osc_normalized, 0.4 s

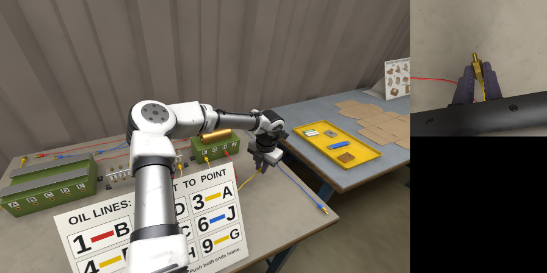R 629 -417 95, 5 -10 -99, -93 -36 -1, 15. Base. Camera 250 -32 630, 74 -30 -61, -37 -93 0

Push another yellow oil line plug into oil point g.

[0.183, 0.134, 0.123, -0.001, 0.001, 0.465, 1.00, 0.000, 0.000, 0.000]
